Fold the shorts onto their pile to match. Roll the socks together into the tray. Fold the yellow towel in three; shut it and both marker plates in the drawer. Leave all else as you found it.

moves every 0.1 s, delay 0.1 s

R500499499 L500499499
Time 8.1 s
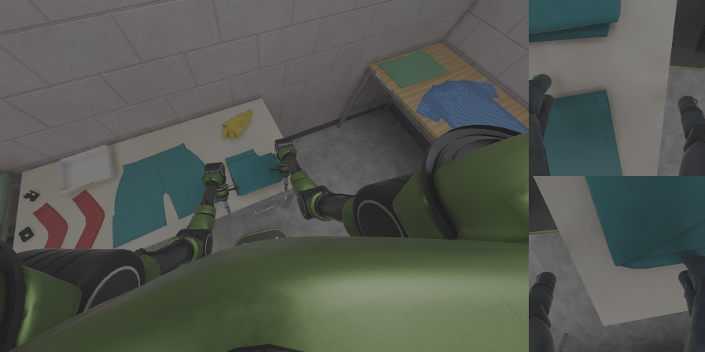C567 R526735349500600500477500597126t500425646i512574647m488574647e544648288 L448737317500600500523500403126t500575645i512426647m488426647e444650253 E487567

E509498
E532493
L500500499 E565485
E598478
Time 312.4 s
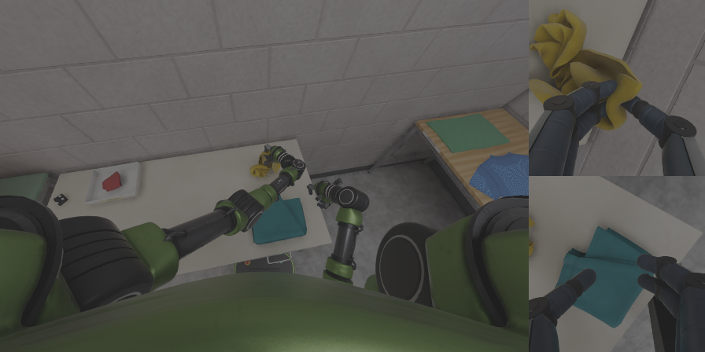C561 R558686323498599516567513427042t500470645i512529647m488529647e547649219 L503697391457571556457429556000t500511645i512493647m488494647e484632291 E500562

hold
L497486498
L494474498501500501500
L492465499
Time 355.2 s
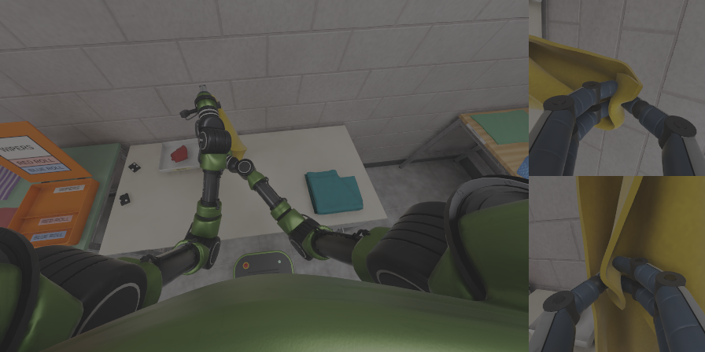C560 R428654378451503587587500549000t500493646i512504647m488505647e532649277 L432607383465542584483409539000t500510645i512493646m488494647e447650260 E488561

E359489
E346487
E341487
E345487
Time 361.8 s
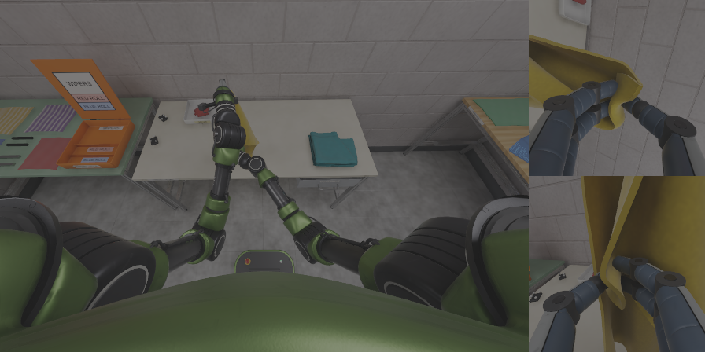C561 R459654390469503595595500531000t500493646i512504647m488505647e540649271 L463606394483542589492409541000t500510645i512493646m488494647e453650271 E500562

hold
hold
hold
hold
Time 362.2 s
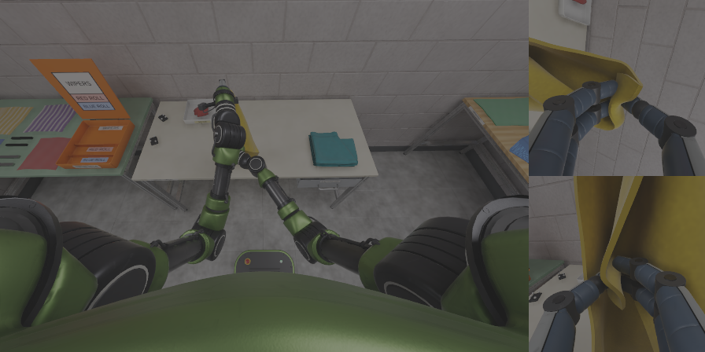C561 R459654390469503595595500531000t500493646i512504647m488505647e540649270 L463606394483542589492409541000t500510645i512493646m488494647e453650270 E500562

hold
hold
hold
hold
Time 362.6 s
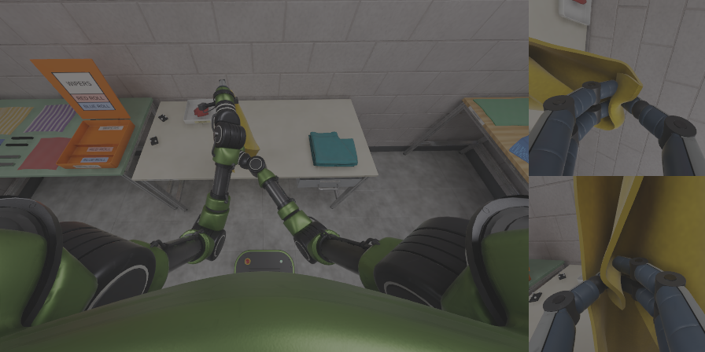C561 R459654390469503595595500531000t500493646i512504647m488505647e540649270 L463606394483542589492409541000t500510645i512493646m488494647e453650270 E500562

hold
hold
hold
hold
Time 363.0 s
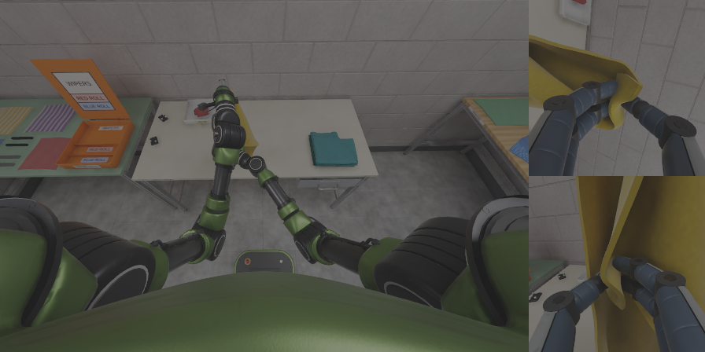C561 R459654390469503595595500531000t500493646i512504647m488505647e540649270 L463606394483542589492409541000t500510645i512493646m488494647e453650270 E500562

hold
hold
hold
hold
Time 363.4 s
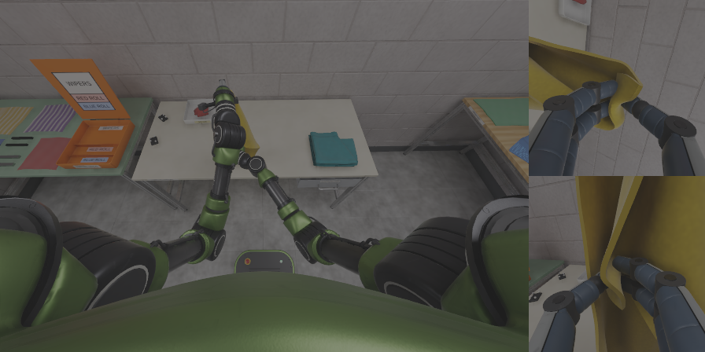C561 R459654390469503595595500531000t500493646i512504647m488505647e540649270 L463606394483542589492409541000t500510645i512493646m488494647e453650270 E500562

hold
hold
hold
hold
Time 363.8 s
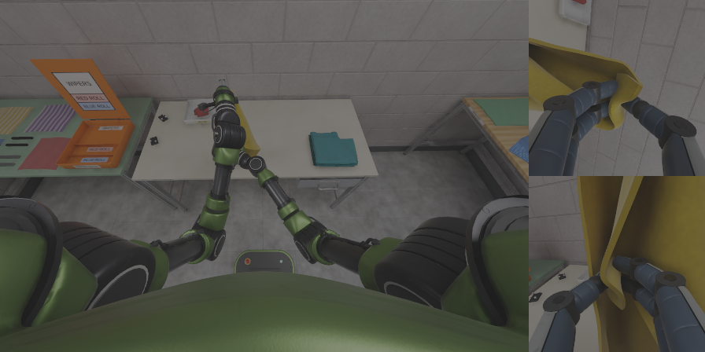C561 R459654390469503595595500531000t500493646i512504647m488505647e540649270 L463606394483542589492409541000t500510645i512493646m488494647e453650270 E500562

hold
R509498496501500495500 L501500495
R518498493502501490500 L502502491
R525498491502501487500 L502503489
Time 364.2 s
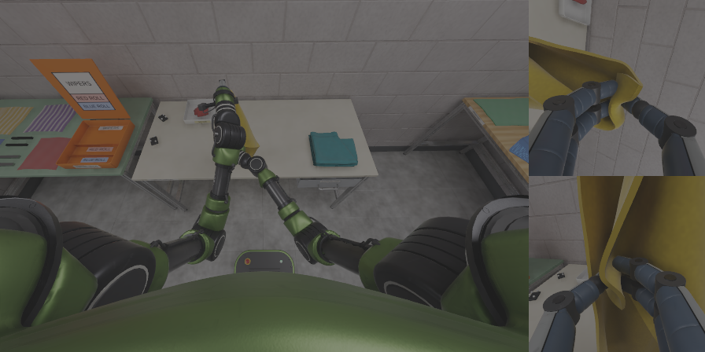C561 R462654389470504595595495530000t500493646i512504647m488505647e542650268 L464607393483542589491409541000t500510645i512493646m488494647e453650269 E500562

R527498490502501486500 L503504488
R527498491503502486500 L503506488
R527498492503502485500 L503507489
R527499492503502485500 L502508489
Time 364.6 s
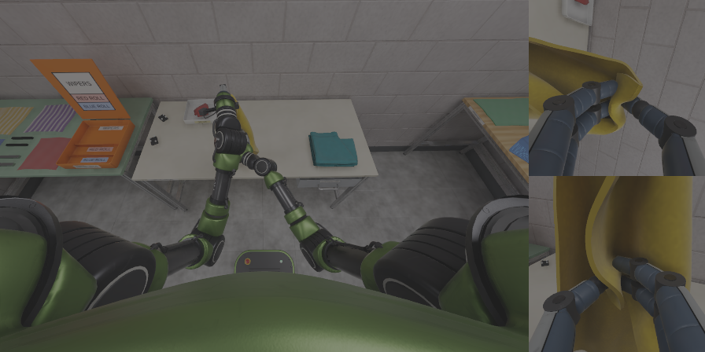C561 R471653387472506596593477528000t500493646i512504647m488505647e546652263 L464609389483542589492409541000t500510645i512493646m488494647e452651266 E500562

R527498492502502484500 L502509489
R528499490502502484500 L503510488
R528498490503502483500 L503511487500501501500
R528499489503502483500 L504512487
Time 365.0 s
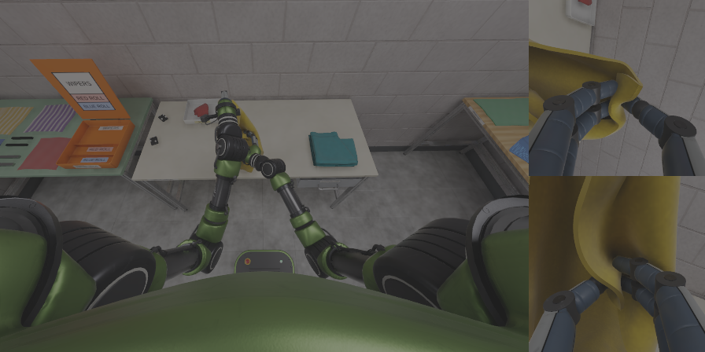C561 R481653384476508597587458526000t500494646i512504647m488505647e550653258 L465613385483542589492409541000t500510645i512493646m488494647e451652260 E500562

R528499489503501482500 L504513487
R528499488502500482500 L504515487499500500500
R529499489501499481500 L504517486498501500500
R530500489500498481500 L505519486497501500500
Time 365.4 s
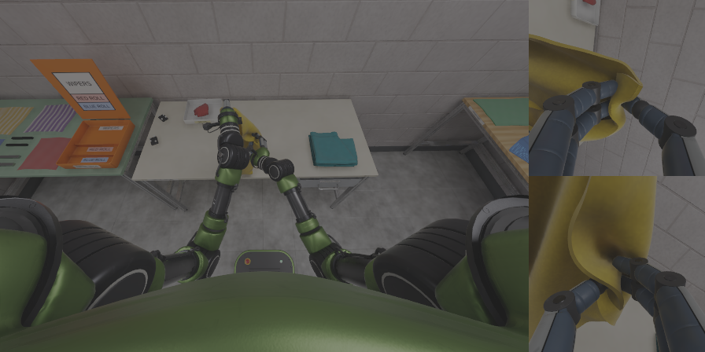C561 R491653380478510597576439524000t500494646i512504647m488505647e553653253 L467618381484543589492410542000t500510645i512493646m488494647e449653255 E500562

R531501488500497480500 L507522486496502499500
R533502487500497479500 L508526486496501499500
R534502487500497479500 L508530486496501499500
R534504487500497479500 L508532485496502500500
